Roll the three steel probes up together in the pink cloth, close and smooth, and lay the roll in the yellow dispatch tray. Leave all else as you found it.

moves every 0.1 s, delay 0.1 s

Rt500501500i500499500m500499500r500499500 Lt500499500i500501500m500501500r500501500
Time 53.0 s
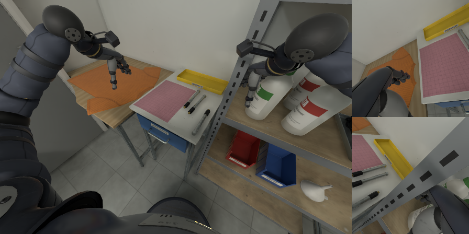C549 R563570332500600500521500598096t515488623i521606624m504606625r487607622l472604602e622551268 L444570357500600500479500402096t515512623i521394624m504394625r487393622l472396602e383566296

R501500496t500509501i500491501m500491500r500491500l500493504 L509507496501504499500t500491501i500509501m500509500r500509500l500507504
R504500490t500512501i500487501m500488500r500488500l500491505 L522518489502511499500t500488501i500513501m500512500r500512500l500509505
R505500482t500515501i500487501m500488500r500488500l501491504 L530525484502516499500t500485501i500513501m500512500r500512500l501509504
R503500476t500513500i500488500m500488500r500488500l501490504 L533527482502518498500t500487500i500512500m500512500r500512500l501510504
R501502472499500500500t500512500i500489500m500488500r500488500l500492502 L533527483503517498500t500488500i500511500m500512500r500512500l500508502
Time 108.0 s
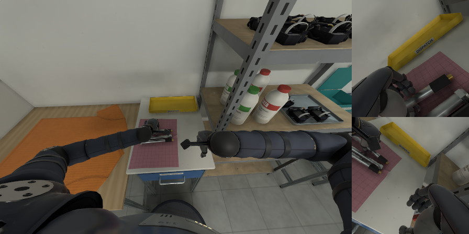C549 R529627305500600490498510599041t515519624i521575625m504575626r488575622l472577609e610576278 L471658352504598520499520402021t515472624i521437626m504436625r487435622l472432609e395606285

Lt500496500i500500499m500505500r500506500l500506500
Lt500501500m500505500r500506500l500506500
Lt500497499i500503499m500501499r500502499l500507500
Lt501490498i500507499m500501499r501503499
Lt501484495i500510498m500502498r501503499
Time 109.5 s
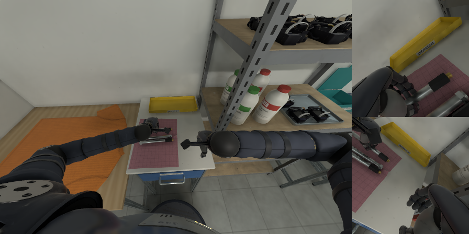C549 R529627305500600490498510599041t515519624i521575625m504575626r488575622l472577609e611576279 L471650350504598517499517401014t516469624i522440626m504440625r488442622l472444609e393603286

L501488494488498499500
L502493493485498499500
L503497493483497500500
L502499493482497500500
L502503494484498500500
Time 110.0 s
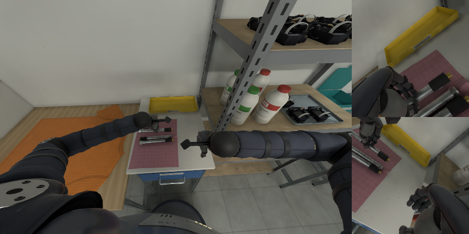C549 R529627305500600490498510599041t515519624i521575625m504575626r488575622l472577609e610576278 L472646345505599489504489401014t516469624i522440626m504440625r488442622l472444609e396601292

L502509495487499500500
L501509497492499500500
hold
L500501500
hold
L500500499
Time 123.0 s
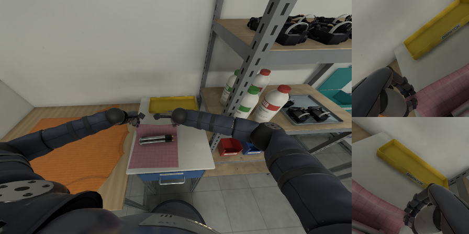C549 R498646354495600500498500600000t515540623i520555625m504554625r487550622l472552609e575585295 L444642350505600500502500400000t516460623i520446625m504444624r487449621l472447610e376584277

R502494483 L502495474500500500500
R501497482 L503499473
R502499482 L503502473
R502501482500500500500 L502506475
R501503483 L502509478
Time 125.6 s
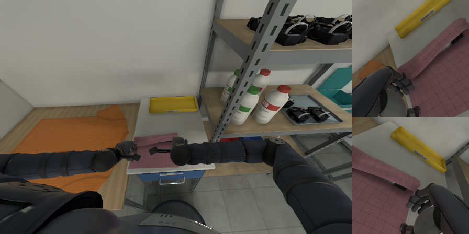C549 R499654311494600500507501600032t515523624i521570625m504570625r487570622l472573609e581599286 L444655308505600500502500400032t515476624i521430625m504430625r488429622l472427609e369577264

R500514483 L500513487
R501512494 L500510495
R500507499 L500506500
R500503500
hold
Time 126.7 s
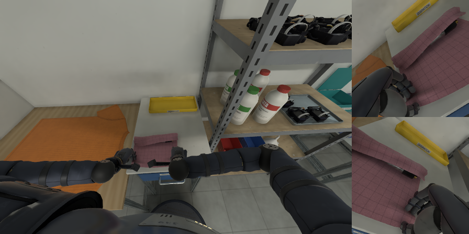C549 R499660306494600500508500600020t515528624i521563625m504563625r487565622l472567609e580602285 L444660304505600500502500400018t515470624i521436626m504438625r488436622l472432609e369579263

R500502505t500505500r500497500 L500502505t500494498i500502499m500501500r500505500
R500502505t500504499i500498500r500493500l501493500 L499502505t501489497i500504499m500502500r500505500l501505500
R500502505t500508498i500496499m500499500r500493500 L499502505
R501502505t500510497i500494498m500498499l500495500 L499501505
R501501505t500506498i500496499 L500501504t500497499i500502499m500500501l500502500
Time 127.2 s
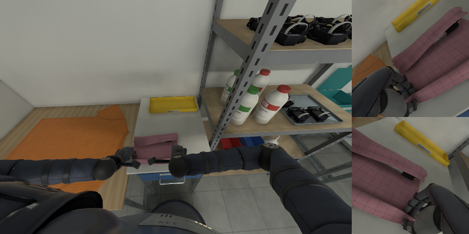C549 R498660308495600500508500600006t516536623i521558625m504557624r487556622l473558609e580601285 L444660306505600499502499400002t516459622i521442624m504443623r488443622l473441609e369580264

Rt500501500i500499500m500501501r500499500l500498500 L500500503m500500501r500501500
Rt500497501i500501500r500499500 Lt499500500
Rt500497501i500501500 Lt499502501i500500501r500501500
Rt500497501i500501501r500499500l500499500 Lt499503502i500499501m500498501l500501500
Rt499497501i500501501 Lt500504502r500501500
Rt500501500i500499500m500501501 Lt500500501i500501500m500499501r500502500l500501500
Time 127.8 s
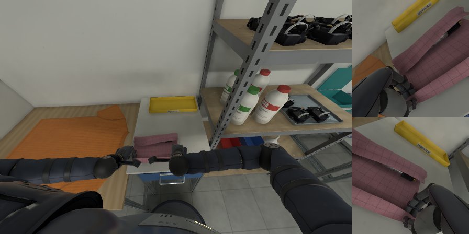C549 R499660309495600500508500600005t515536623i521557625m504556624r487554622l472555609e580601285 L444660307505600499502499400003t515462623i521442624m504444624r488445622l473443609e369580264

R500500500t500503500i500498500m500500501r500499500 Lt500498500m500500501l500501500
R500499500t500504499 L500500500l500502500
R500498501r500498500l500499500 L500498501t500498499i500501500m500501500r500502500
R500495502t500502499i500498499m500499500l500498500 L500496502i500501500m500501500
R499490504t500502500 L500492503
R499486508 L500488506i500501500
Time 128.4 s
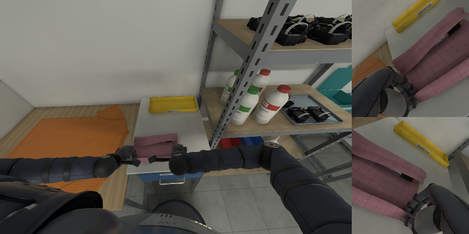C549 R499658310495600500508500600000t516540623i521554624m504555625r487552622l472554609e580600286 L444659307505600499502499400000t516459622i521444625m504445624r488448622l473445609e369579264

R499484512 L500486510
R499483515500499500500i500498500m500499500r500499500 L499486514
R499482516 L498485517l500501500
R499486512499499500500l500499500 L499489513
Rt500503499i500497499m500499500r500499500 L500495505
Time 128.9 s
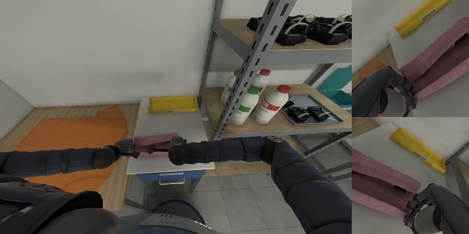C549 R498649317495600500507500600000t516540623i521554625m504554625r487551622l472553609e580594289 L443651314505600499502499400000t516459622i521444625m504445624r488448622l472446609e369575266

R500499501
hold
hold
hold
hold
hold
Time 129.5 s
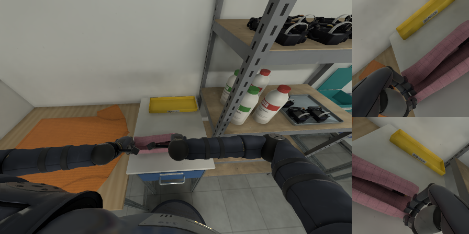C549 R498649317495600499507501600000t516540623i521554625m504554625r487550622l472552609e580594289 L443650315505600499502499400000t516459622i521444625m504445624r488448622l472446609e369575266

R499491513501497500500 L499493511
R498483527501495500500 L498487521
R497481535501495500500e500485507 L498485527501500500500
R497484537500496500500e497487507 L498487528
R497490537500497500500e494488507 L498490528
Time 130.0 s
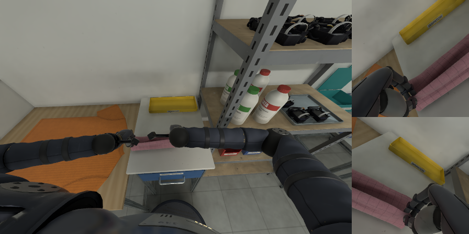C549 R497641331495600500500500600000t516540623i521554625m504554625r487550622l472552609e580587292 L443645325505600500502500400000t516459622i521444625m504445624r488448622l472446609e369574268

R497496536e492493505 L498494528
R497504531 L498500526
R498511525 L498505523
R499514517 L498508517
R500513511 L499509510
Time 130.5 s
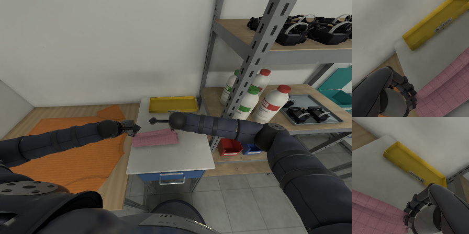C549 R496644347495600499498500600000t516540623i521554625m504554625r487550622l472552609e575586294 L442645338505600500502500400000t516459622i521444625m504445624r488448622l472446609e372580271

R500508505 L500506504
hold
R500500500 L500500500
hold
Lt500499500
R500500500t500499500i500501500m500503500r500504500l500503501 Lt500503501i500498500m500497501r500496500l499496501
R500500500t500490501i500510501m500511501r500511500l499511501 L500501500t500511502i500491501m500490501r500489500l499490501
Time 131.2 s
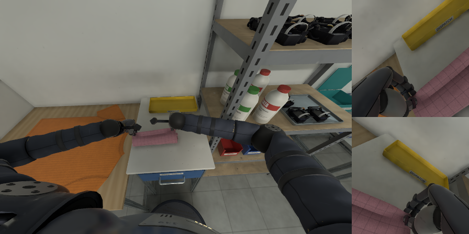C549 R496646348495600500498500600000t516540623i521554625m504554625r487551622l472553610e574587294 L441647340505600500502500400000t516460623i521444625m504445624r488447622l472445609e373581272

R500501502t499483501i500517501m500516501r500522501l500518500 L500501501t500518502i500485501m500487501r500486500l500482500
R500502503t499484501i500515500m500513500r500517500 L500502503t499516501i500487500m500487500r500485500
R500502504m500508500r500511499l500512499 L500501505i500492500m500491500r500489500l501490499
R500502506t500496500m500504500l501506499 L500501506t500504500l501495500
R499500507 L500500507e502500505
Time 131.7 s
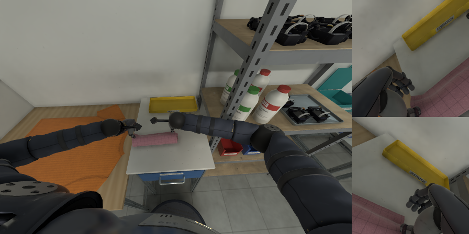C549 R496647350495600500498500600035t515522624i521572625m504572625r487572621l472574609e573587294 L441648342505600500502500400035t515478625i521428625m504428625r487428622l473426609e373582272

R499499507 L499499508l500499500
R499496508l500501500 L499496508
R499492508 L500492507
R500492505 L500493505
hold
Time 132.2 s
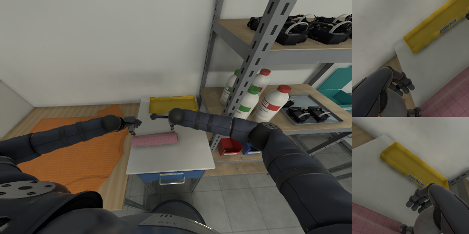C549 R495645354495600500498500600036t515521624i521572625m504572625r487573621l473575609e571585295 L441645346505600500502500400037t515479625i521428625m504427625r487427622l473425609e374582274

hold
hold
R513494486499500499500 L516498495t500506500i500494500m500494500r500494500l500494500
R526488473499500498500 L532497491t500509500i500491500m500491500r500491500l500491500
R533485467499500498500 L540496489
R534485466498500498500 L540496489
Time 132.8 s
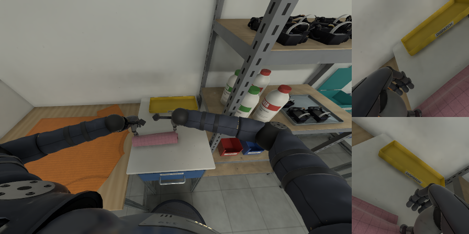C549 R502641347497600499498501600036t515521624i521572625m504572625r487573621l473575609e583583293 L450644343505600500502500400050t515486625i521421626m504420625r487420622l472418609e379589278

R531486466497499498500 L537498489500502500500
R528487465497499498500e531494487 L534502490501504500500
R526487463497500498500e529495486 L531507491502507501500
R524487461497500498500e527495486 L527509491503509501500
R523487460497500499500 L516507494502507500500
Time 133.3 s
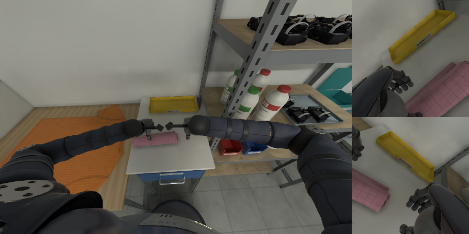C549 R518634327500600495498505600036t515521624i521572625m504572625r487573621l473575609e600580286 L469646338504600502494502400054t515488625i521419625m504418625r487418622l472416609e389601284

R522488459497500500500
R520488459496500500500
R518489461496500499500
R512494476
R505498491
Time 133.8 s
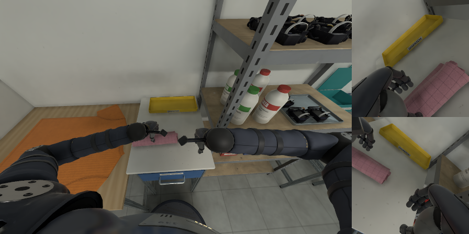C549 R528628306500600490498509600036t515521624i521572625m504572625r487573621l473575609e610577278 L471647337505600503490503401054t515488625i521419625m504418625r487418622l472416609e389601284

hold
hold
L500509500t500495500i500504500m500504500r500504500l500505500
L500517500t500487500i500512500m500512500r500512500l500512500
L500518500t500487500i500512500m500512500r500512500l500512500
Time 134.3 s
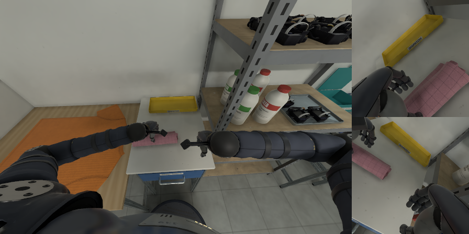C549 R529627305500599490498510599036t515521624i521572625m504572625r487573621l473575609e610577278 L471650337505600503490503401049t515485625i521421626m504421625r487421622l472420609e390602283

L500514500t500489500i500513500m500512500r500513499l500512500
L500509500t500495499i500504500m500502500r500506500l500506500
Lt501481494i499510497m500505498r500506500l500506500
Lt503469488i499517494m500509497r500505500l500504500
Lt504467487i499520494m500510497
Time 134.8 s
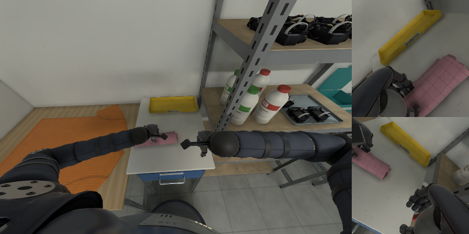C549 R529627305500599490498510599036t515521624i521572625m504572625r487573621l473575609e610577279 L471654337505600503490504401020t515469623i521433625m504434624r487436622l472435609e390604282

Lt503470488
Lt503470487i500520493l500501500
Li500521493m500509497r500503500l500502500
Lt502471488i499520494l500502500
Lt502473489i499519494l500502500
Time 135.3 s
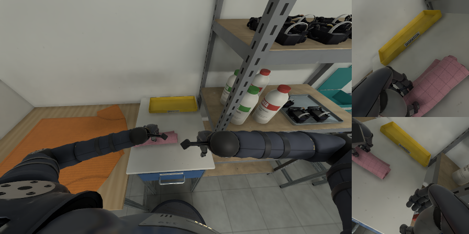C549 R529627305500599490498510599036t515521624i521572625m504572625r487573621l473575609e610577278 L471654337505600503490504401019t517468624i521434626m504436625r487439622l472438609e390604282

Lt502474490m501508498r500503499
Lt501476491i500517495l500501500
Lt501477492
Lt500479493i500515496m500507498r501503499l500501500
Lt500480493m500506498
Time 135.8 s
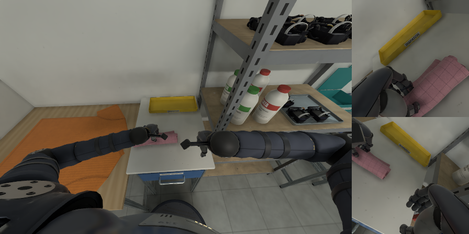C549 R529627305500599490498510599036t515521624i521572625m504572625r487573621l473575609e610577278 L471654337505600503490504401019t517469624i521435626m504436625r487440622l472440609e390604282

Lt501475491i499517495m500507498
Lt502466486i499521493m500510497
Lt502466485
Lt502466485i499522492r500503499
Lt502465484m501510496r500504499l500501500
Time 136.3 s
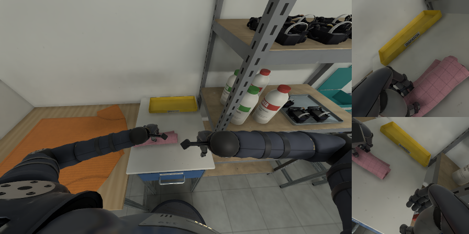C549 R529627305500599490498510599036t515521624i521572625m504572625r487573621l473575609e610577278 L471654337505600503490504401018t517469624i522435626m504437625r488440622l472440609e390604282

hold
L499502499m501511496
L500498499r501506498
L500494500e499495504
L500491500i498522492m500511496
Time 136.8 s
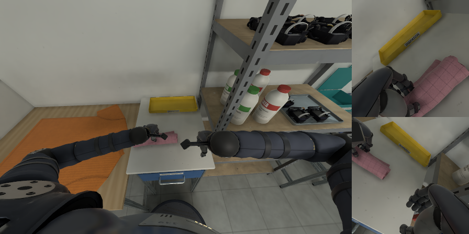C549 R529627305500599490498510599036t515521624i521572625m504572625r487573621l473575609e610577278 L471653337505600503490503401018t517470624i522436626m505437625r488440622l472441609e390603283

L500489500i498522492l500501500
L500486500t502464484
L500486500
L500491500i499523492
hold
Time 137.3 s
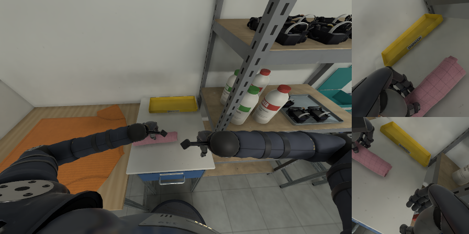C549 R529627305500599490498510599036t515521624i521572625m504572625r487573621l473575609e610577278 L471647337505600503490503401018t517470624i520436626m504438625r488441622l472442609e389601284

Lm500511496
Lt503463484l501501500
Lr500505498
hold
Lt501476488i500518493m501507498r500502499l500502500
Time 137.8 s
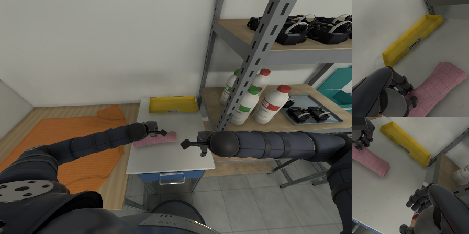C549 R529627305500599490498510599036t515521624i521572625m504572625r487573621l473575609e610577278 L471647337505600503490503401000t518457621i520442625m504444624r488446620l473443609e389601284

hold
Lt501475487r500501500
Lt501474487i499520492m500508497l500502500
Lt501474486
Lt502473486r500501500l500502500
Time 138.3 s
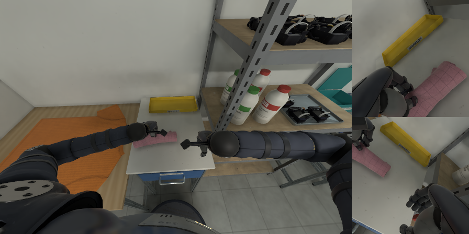C549 R529627305500599490498510599036t515521624i521572625m504572625r487573621l473575609e610577278 L471647337505600503490503401000t517457622i518442625m504445624r488447620l472446609e389601284

Li501521491m501508496
Lr500501500
Lr500501500
hold
Li497521491r500501500
L500498500t500475487i497519492
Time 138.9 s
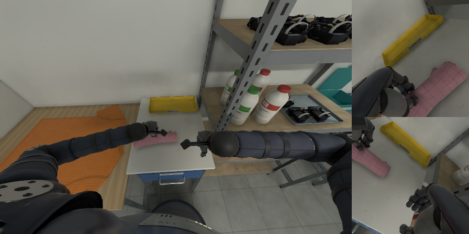C549 R529627305500599490498510599036t515521624i521572625m504572625r487573621l473575609e610577278 L471647337505600503490503401000t519457622i523442626m505445625r488448620l472447609e389601284

L500494499t500477489m500507497
L500492500t500478489i499518493
L500491500t500478490l500501500
L500489501t500479490
L500487502
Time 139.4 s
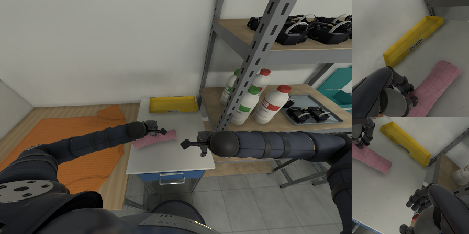C549 R529627305500599490498510599036t515521624i521572625m504572625r487573621l473575609e610577278 L471644337505600503490503401000t518457623i520442626m505446625r488449620l472448609e389600285

L500486503t500479490
L500485505
L500485505i500517493
L500485504
L501488503t500480491
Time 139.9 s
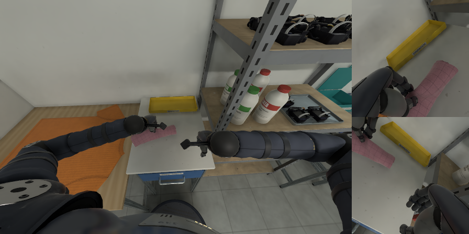C549 R529627305500599490498510599036t515521624i521572625m504572625r487573621l473575609e610577278 L471637339505600503490503401000t518457623i521442626m505446625r488449620l472448609e389598287

hold
hold
hold
hold
hold
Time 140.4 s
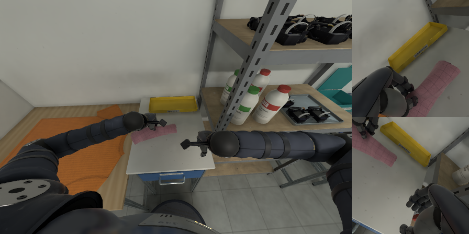C549 R529627305500599490498510599036t515521624i521572625m504572625r487573621l473575609e610577278 L471635340505600503490503401000t518457623i521442626m505445625r488449620l472448609e390597288

L500499500
hold
L501498505
L503497512500501500500
L506496521500502500500
L509497529500503500500
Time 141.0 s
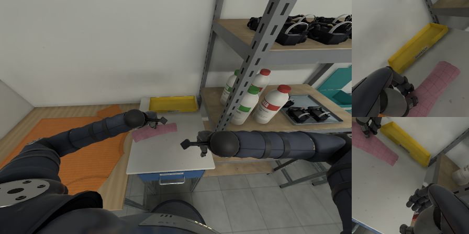C549 R529627305500599490498510599036t515521624i521572625m504572625r487573621l473575609e610577278 L472634345505600503489503401000t519457623i521442626m505445625r488449620l472448609e392598290

L511497534500504500500e515498517
L510497535501504500500
L510497536501504500500
L511497536500504500500
L511497536501503500500
